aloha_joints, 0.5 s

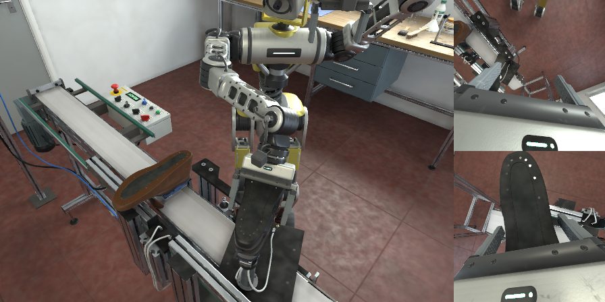R joints 98 6 -97 39 72 -75 -127, 698 -137 289, 48 -22 -85, -31 -95 6, 110. L joints 141 21 -91 79 136 -113 67, 343 77 549, 0 0 -100, 0 100 0, 110. Torso joints 462. Camera 1134 -218 842, -76 2 -65, 2 100 1
[2.457, 0.367, -1.594, 1.378, 2.372, -1.979, 1.176, 1.00, 1.715, 0.101, -1.694, 0.684, 1.265, -1.317, -2.210, 1.00, 0.462]

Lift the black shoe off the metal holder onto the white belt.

[2.457, 0.367, -1.594, 1.378, 2.372, -1.979, 1.176, 1.00, 1.715, 0.103, -1.694, 0.688, 1.265, -1.317, -2.208, 0.64, 0.462]
